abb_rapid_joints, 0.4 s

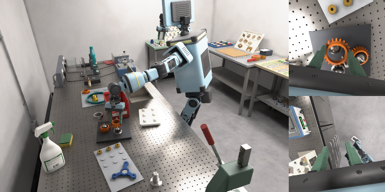R joints 130 54 -78 118 -69 108 112, 367 -250 365, 19 -1 -98, -69 -72 -12, 41. L joints 63 98 -68 49 -84 74 -122, 183 875 109, -5 19 -98, 96 27 1, 51. Torso joints 495. Base. Camera -506 1732 833, 43 -78 -46, -88 -46 -5
T_ROB_R: MoveAbsJ [130.2,54.2,-77.7,117.6,-69.0,108.4,112.0], vmax, fine, tool0;
T_ROB_R: g_MoveTo 41.3;
T_ROB_L: MoveAbsJ [63.2,97.7,-68.1,48.5,-84.0,73.9,-121.5], vmax, fine, tool0;
T_ROB_L: g_MoveTo 50.6;
Set_torso [495.0];
Set_base [0.0,0.0,0.0];

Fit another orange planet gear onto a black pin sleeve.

T_ROB_L: MoveAbsJ [61.2,96.5,-72.5,47.7,-80.0,69.2,-122.3], vmax, fine, tool0;
T_ROB_L: g_MoveTo 40.7;
